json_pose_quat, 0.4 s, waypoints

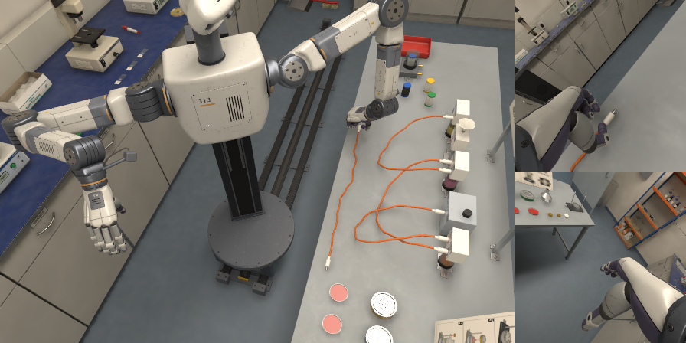R 421 -327 1116, 0 0 -100, 100 0 0, 96, tips 15 -12 123, 21 106 124, 4 106 125, -13 107 122, -28 104 102. L -8 517 825, -6 9 -99, 82 58 0, 13, tips 17 -27 106, 18 -67 108, 6 -43 74, -10 -40 66, -22 -39 60. Base. Camera 973 8 1928, -62 5 -78, 20 98 -10
{"right": {"position": [0.421, -0.327, 1.116], "rotation": [0.001, -0.707, -0.707, 0.000], "gripper": 0.096, "thumb": [0.015, -0.012, 0.123], "index": [0.021, 0.106, 0.124], "middle": [0.004, 0.106, 0.125], "ring": [-0.013, 0.107, 0.122], "little": [-0.028, 0.104, 0.102]}, "left": {"position": [-0.008, 0.517, 0.825], "rotation": [0.047, -0.460, -0.886, -0.027], "gripper": 0.013, "thumb": [0.017, -0.027, 0.106], "index": [0.018, -0.067, 0.108], "middle": [0.006, -0.043, 0.074], "ring": [-0.010, -0.040, 0.066], "little": [-0.022, -0.039, 0.060]}, "base": [0.000, 0.000, 0.000]}

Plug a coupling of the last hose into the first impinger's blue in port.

{"right": {"position": [0.421, -0.326, 1.116]}, "left": {"position": [-0.012, 0.523, 0.796], "rotation": [0.048, -0.456, -0.888, -0.026], "gripper": 0.006, "thumb": [0.017, -0.032, 0.106], "index": [0.018, -0.062, 0.108], "middle": [0.006, -0.043, 0.073], "ring": [-0.010, -0.041, 0.065], "little": [-0.021, -0.039, 0.059]}}
